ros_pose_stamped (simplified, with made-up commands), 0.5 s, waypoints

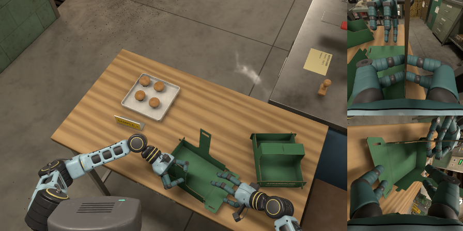R 429 -133 90, 13 81 -58, 10 57 82, 81, tips 19 -49 131, 19 47 131, -19 48 131, -19 -48 131. L 385 -6 94, -13 -92 -37, -99 15 -1, 0, tips 19 6 107, 19 -5 107, -19 -5 107, -19 6 107. Base. Camera 40 -180 1159, 46 27 -85, 46 -88 -3
right_pose: {position: {x: 0.4288, y: -0.1332, z: 0.0904}, orientation: {x: 0.073, y: 0.885, z: 0.458, w: 0.036}}
right_gripper: {position: 0.0806}
right_thumb: {thumb_x: 0.0189, thumb_y: -0.0495, thumb_z: 0.1309}
right_index: {index_x: 0.0186, index_y: 0.0474, index_z: 0.1313}
right_middle: {middle_x: -0.0186, middle_y: 0.0476, middle_z: 0.1313}
right_ring: {ring_x: -0.0186, ring_y: -0.0478, ring_z: 0.1310}
left_pose: {position: {x: 0.3848, y: -0.0061, z: 0.0938}, orientation: {x: 0.538, y: -0.630, z: 0.370, w: 0.421}}
left_gripper: {position: 0.0000}
left_thumb: {thumb_x: 0.0186, thumb_y: 0.0059, thumb_z: 0.1071}
left_index: {index_x: 0.0186, index_y: -0.0055, index_z: 0.1073}
left_middle: {middle_x: -0.0186, middle_y: -0.0054, middle_z: 0.1072}
left_ring: {ring_x: -0.0186, ring_y: 0.0060, ring_z: 0.1071}
base: {forward: 0.0000, left: 0.0000, turn_left: 0.000}

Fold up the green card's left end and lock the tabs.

right_pose: {position: {x: 0.4264, y: -0.1510, z: 0.0531}, orientation: {x: 0.073, y: 0.885, z: 0.459, w: 0.037}}
right_gripper: {position: 0.0797}
right_thumb: {thumb_x: 0.0184, thumb_y: -0.0479, thumb_z: 0.1309}
right_index: {index_x: 0.0186, index_y: 0.0478, index_z: 0.1304}
right_middle: {middle_x: -0.0186, middle_y: 0.0485, middle_z: 0.1304}
right_ring: {ring_x: -0.0186, ring_y: -0.0482, ring_z: 0.1307}
left_pose: {position: {x: 0.3850, y: -0.0068, z: 0.0913}, orientation: {x: 0.538, y: -0.629, z: 0.370, w: 0.422}}
left_gripper: {position: 0.0001}
left_thumb: {thumb_x: 0.0186, thumb_y: -0.0037, thumb_z: 0.0985}
left_index: {index_x: 0.0186, index_y: 0.0094, index_z: 0.0926}
left_middle: {middle_x: -0.0186, middle_y: 0.0098, middle_z: 0.0926}
left_ring: {ring_x: -0.0186, ring_y: -0.0087, ring_z: 0.0930}
base: {forward: -0.0001, left: -0.0002, turn_left: -0.001}
